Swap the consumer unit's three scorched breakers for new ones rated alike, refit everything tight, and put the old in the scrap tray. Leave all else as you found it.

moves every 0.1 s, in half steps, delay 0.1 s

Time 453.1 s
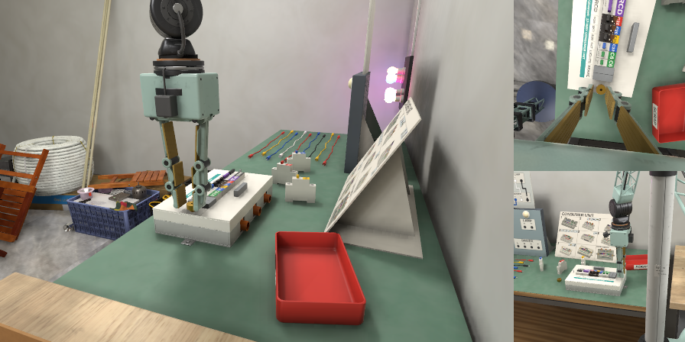C518 R467562405501600500594499467032e409376385

R521500502
R507500473
R490502458
R481500468
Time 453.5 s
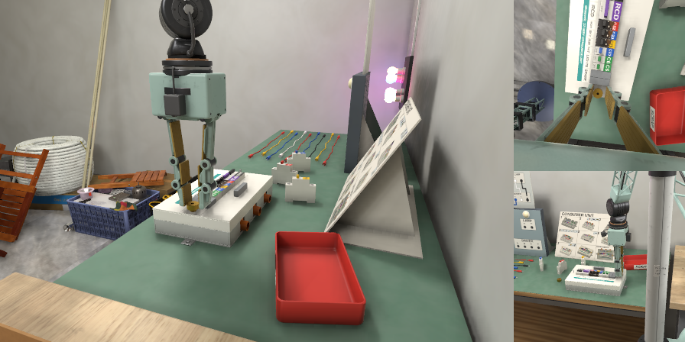C518 R469562404500600500595500468032e410377387

R480500496
R494500528
R511500544
R520500530
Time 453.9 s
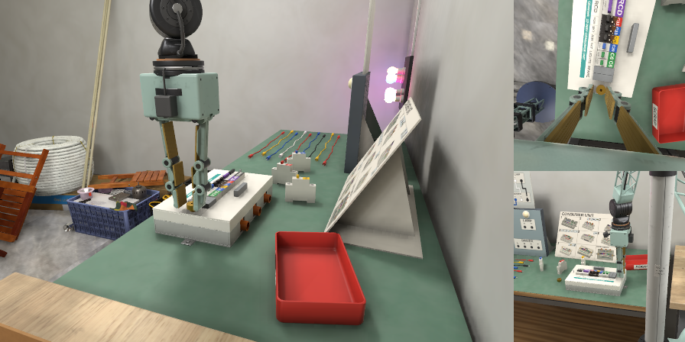C518 R467562405501600500595499467032e409376385

R519500502
R507500473
R490500458
R482500471
